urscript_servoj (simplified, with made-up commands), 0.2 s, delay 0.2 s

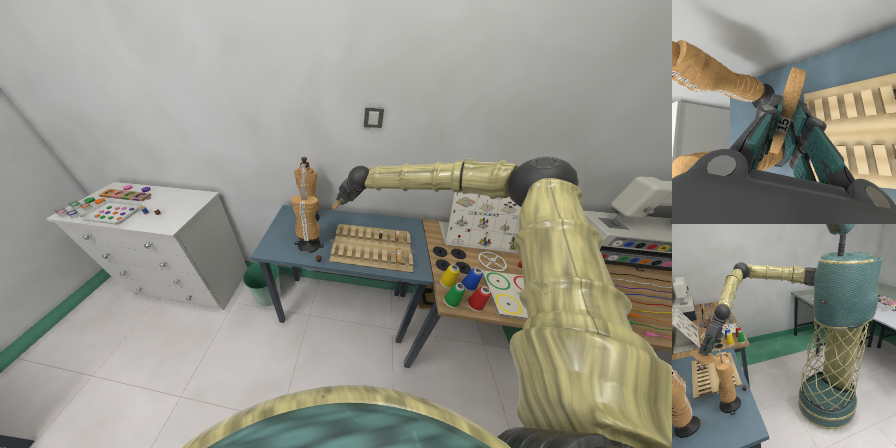R joints 100 41 66 90 64 44 -65, 972 -202 259, 64 11 -76, -56 -61 -56, 15. Torso joints 724. Base. Head -10 40. Camera 134 -16 824, 75 -14 -64, -18 -98 0
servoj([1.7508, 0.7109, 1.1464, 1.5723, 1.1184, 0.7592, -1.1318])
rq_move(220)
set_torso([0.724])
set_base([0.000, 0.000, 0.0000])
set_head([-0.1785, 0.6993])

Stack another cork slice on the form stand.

servoj([1.6648, 0.7438, 1.2806, 1.7797, 0.4823, 0.9795, -0.4149])
rq_move(255)
set_torso([0.721])
set_base([0.000, 0.000, -0.0001])
